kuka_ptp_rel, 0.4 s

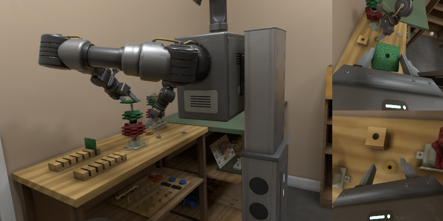R joints 90 44 -115 111 -39 -32 -54, 587 -242 59, 54 19 -82, 33 -95 0, 68. L joints 101 27 -105 104 -25 16 -93, 522 -26 243, -1 -79 -62, -100 2 0, 71. Torso joints 719. Base. Camera -313 910 418, 55 -82 -19, -84 -55 -6

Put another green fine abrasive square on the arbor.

L: PTP_REL {A1 -0.57, A2 -0.58, A3 -0.04, A4 -0.09, A5 0.18, A6 -0.71, A7 -0.11}
L: GRIP(71.0)
